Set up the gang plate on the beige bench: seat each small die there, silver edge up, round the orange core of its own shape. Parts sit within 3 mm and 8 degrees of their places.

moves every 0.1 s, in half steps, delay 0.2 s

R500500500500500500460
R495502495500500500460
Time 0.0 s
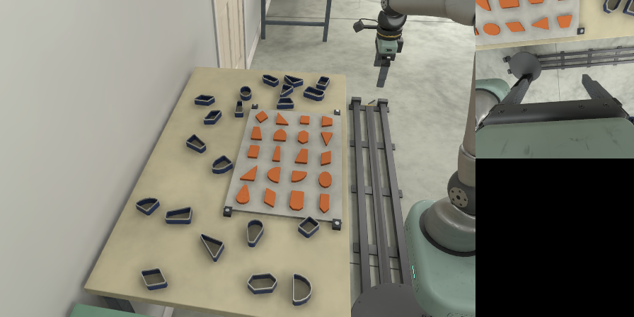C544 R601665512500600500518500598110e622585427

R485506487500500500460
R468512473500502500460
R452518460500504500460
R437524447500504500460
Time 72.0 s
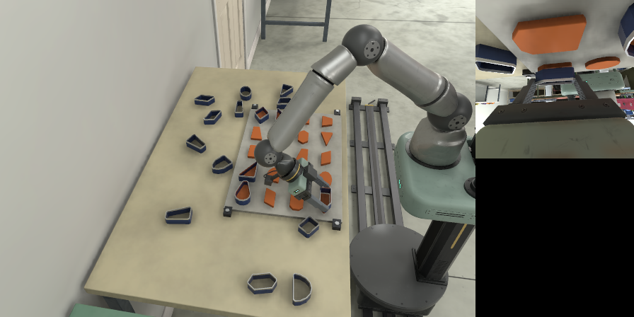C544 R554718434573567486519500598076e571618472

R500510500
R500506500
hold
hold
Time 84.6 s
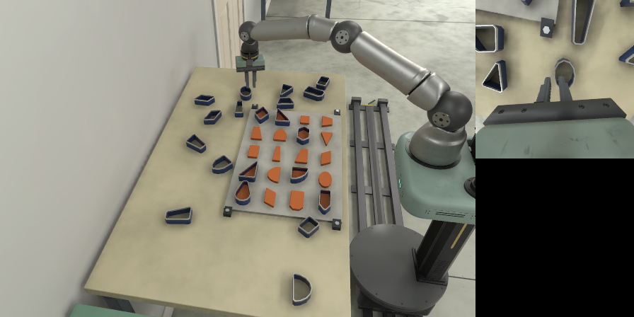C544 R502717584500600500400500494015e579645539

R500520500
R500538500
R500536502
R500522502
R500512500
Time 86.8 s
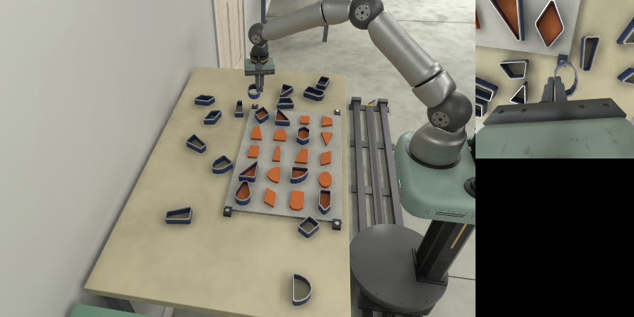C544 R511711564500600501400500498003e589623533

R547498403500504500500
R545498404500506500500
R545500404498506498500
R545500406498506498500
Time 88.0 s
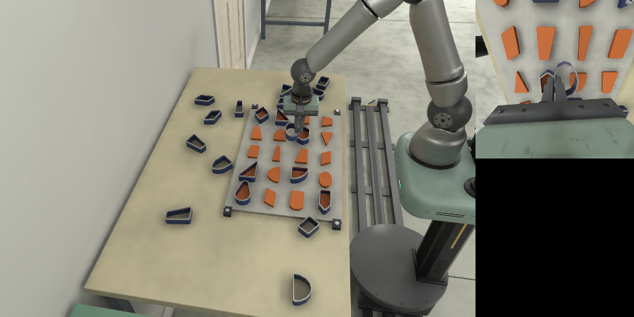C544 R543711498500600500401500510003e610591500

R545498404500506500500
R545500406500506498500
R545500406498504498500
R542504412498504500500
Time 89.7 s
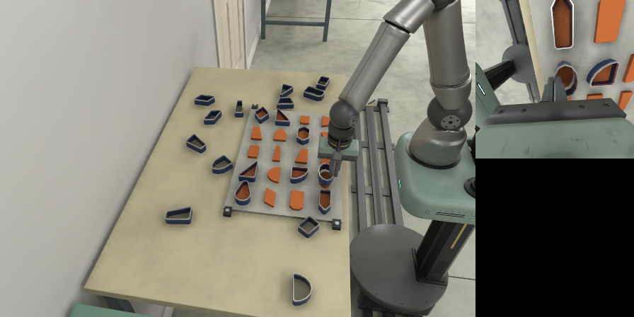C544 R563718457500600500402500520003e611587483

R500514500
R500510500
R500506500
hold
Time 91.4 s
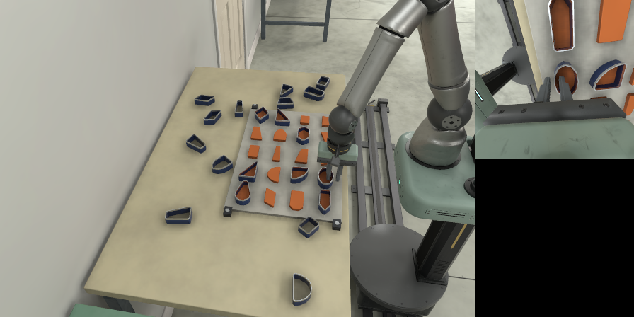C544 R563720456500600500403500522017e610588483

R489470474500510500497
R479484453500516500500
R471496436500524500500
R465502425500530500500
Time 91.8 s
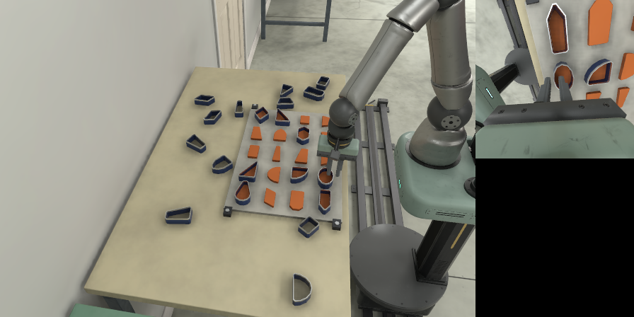C544 R561713453500600500404500527014e614586481

R462502420500532500500
R462500418500532500500
R462500418500532500500
R462500418500532500500
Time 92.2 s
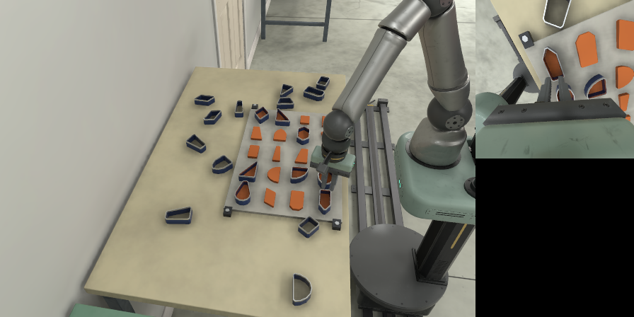C544 R553713435500600500413500549014e603591474

R464502419500530500500
R468506431500526500500
R475510446500520502500
R483514465498514502500
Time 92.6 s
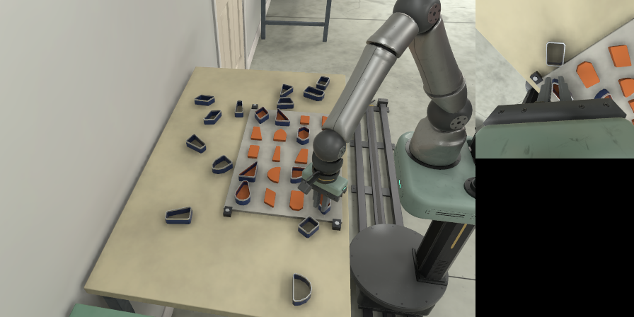C544 R545713417501600500427500568014e594597464

R492516477498508500500
R494514491
R498510498
hold
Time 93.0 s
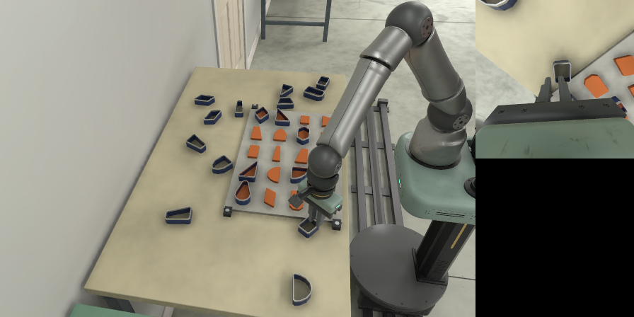C544 R542716410500600500434500575014e590601460

hold
hold
R502520500
R502538500
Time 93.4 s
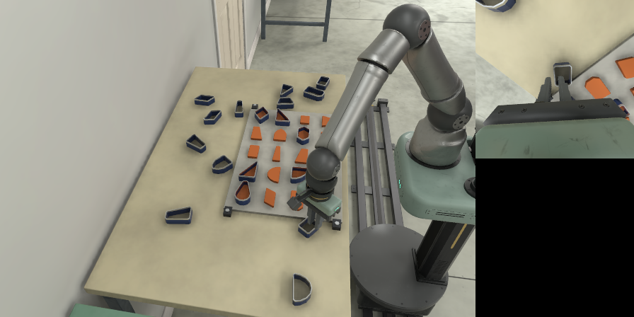C544 R542717410500600500434500575014e590601460

R500538500
R500524502
R500512502
hold
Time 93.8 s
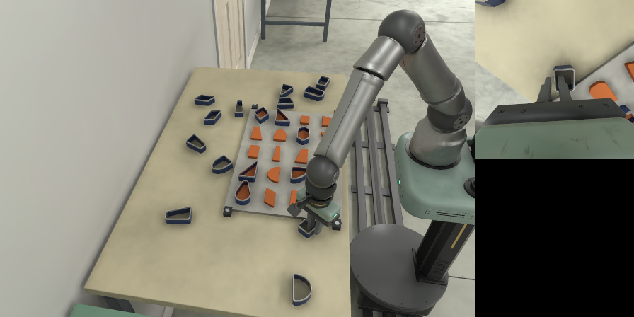C544 R542724410500600500433500575014e587604458

hold
R500500500500500500486
hold
hold
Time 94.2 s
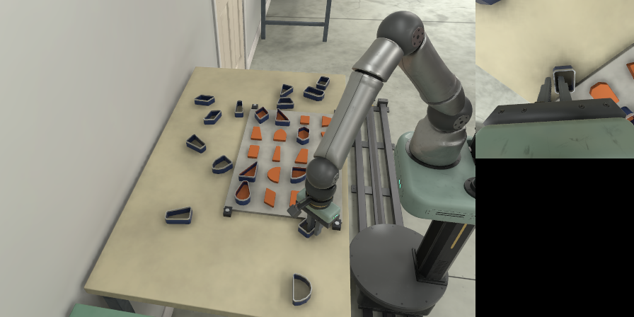C544 R542725410500600500433500575002e587604458

hold
R500496500
R500482500
R500466502
R500454512500498500500
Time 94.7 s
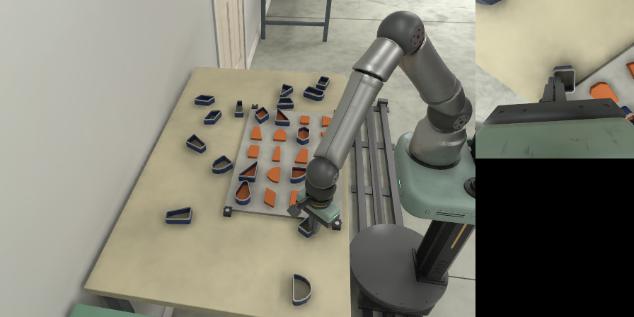C544 R542723410500600500433500575001e588603459

R501448528500496500500
R506456554500492500500
R511470577500488500500
R512484595500486500500
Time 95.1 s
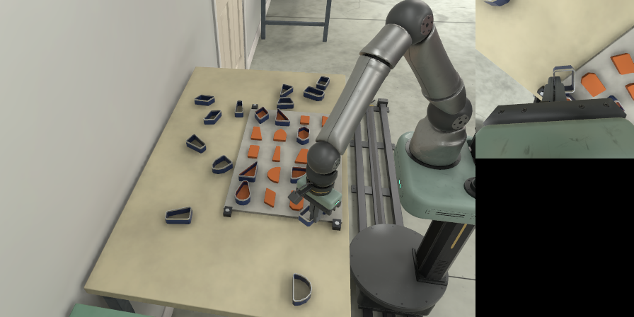C544 R543713417500600500431500572001e594597465

R514494605500484500500
R513500610500482500500
R513500611502482500500
R513500611502484500500
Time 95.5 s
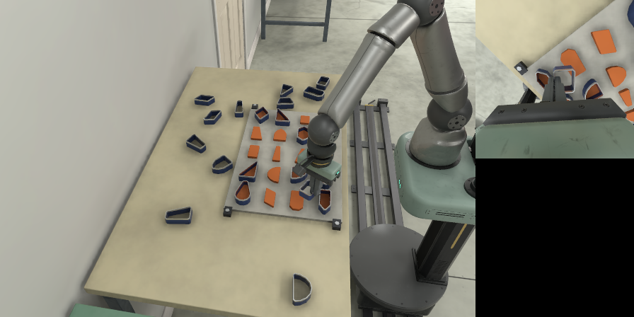C544 R545711440500600500423500563001e602592476

R513500611500484500500
R513500611500482500500
R513500611502482500500
R513500610502484500500
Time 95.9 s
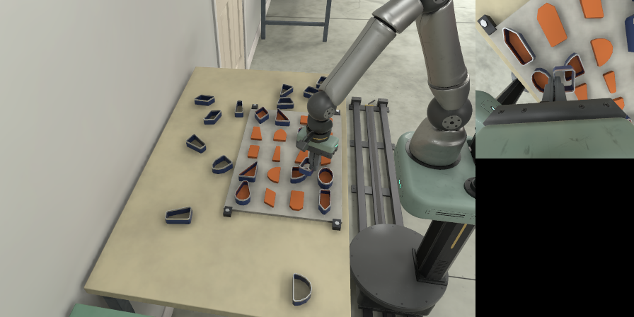C544 R548711465500600500415500553001e609589485

R513500610500484500500
R511498610500482500500
R511498612502482500500
R513500611502484500500
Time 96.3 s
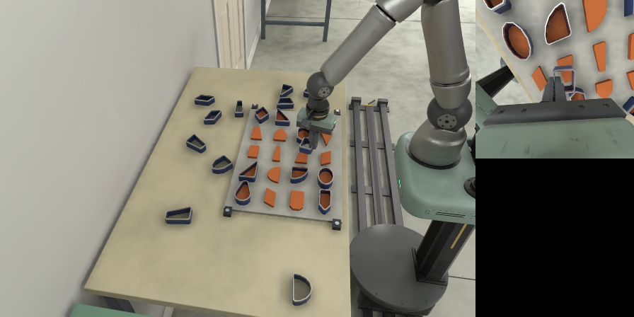C544 R551711486500600500410500543001e613588490

R513500611500484500500
R511500610500482500500
R513502608502482500500
R510508596502486500500e505512548
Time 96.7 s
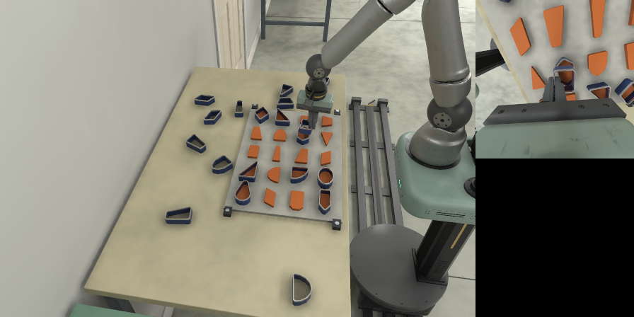C544 R554711514500600500404500529001e616589501

R509516580500488500500
R507522558500490500500
R505524536
R501518516
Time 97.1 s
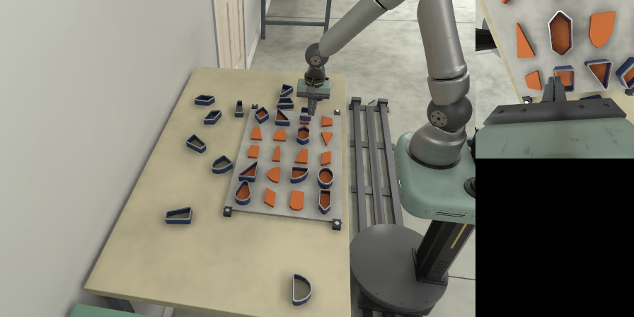C544 R556714531500600500402500520001e616591509

R499510504
hold
R500502500
hold
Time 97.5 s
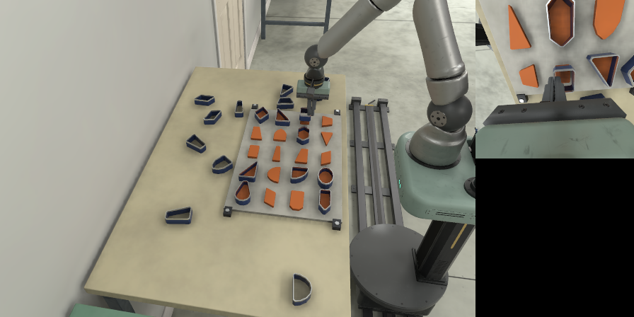C544 R556717534500600500402500519001e614593513

hold
R500506500
R500514500
R500518500500498500500
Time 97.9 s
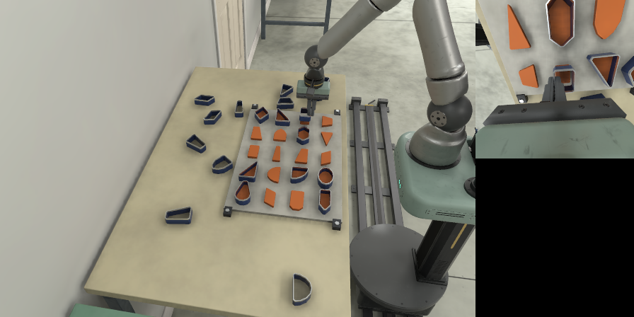C544 R556717534500600500402500519001e614593513

R500516500
R500512500
R500510500
hold
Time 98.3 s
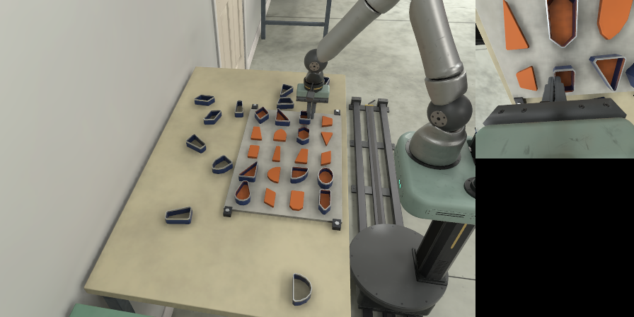C544 R556721534500600500402500518001e612595515

hold
R500502500500500500514
hold
hold
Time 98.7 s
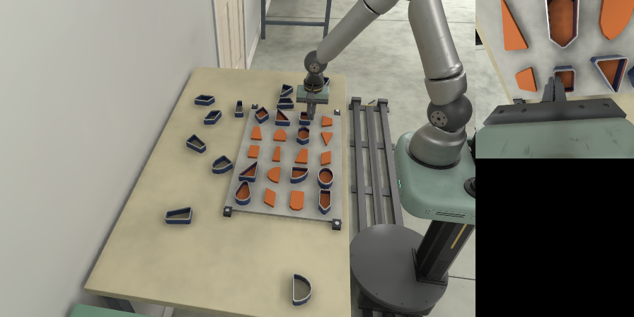C544 R556722534500600500402500518013e612595515

hold
R500496500
R500478500
R498460502
R494458509500502500500
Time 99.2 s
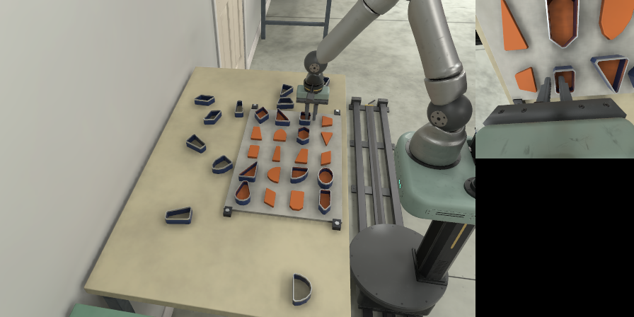C544 R556722534500600500402500518015e612595515

R485464519500504500500
R470480534500506500500
R458494547500506500500
R448502559500508500500
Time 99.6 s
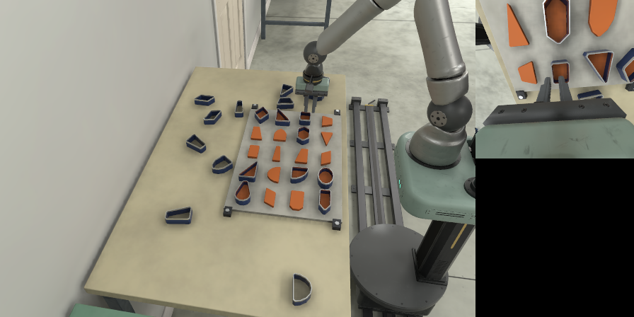C544 R554714536500600500402500520015e615593513

R443502566500510500500
R440502569500510500500
R440502569500510500500
R447504561500508502500
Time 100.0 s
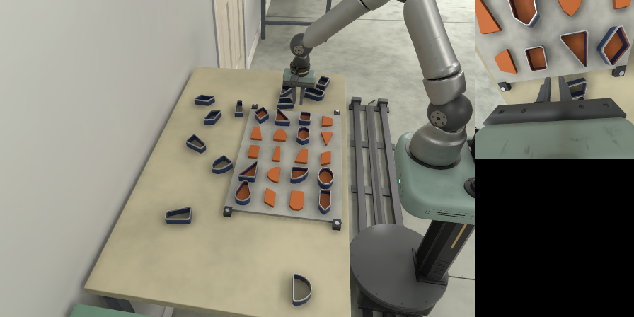C544 R541713550501600500404501527015e606602522

R456508549500506502500
R470512534502506500500
R480518522
R490516510
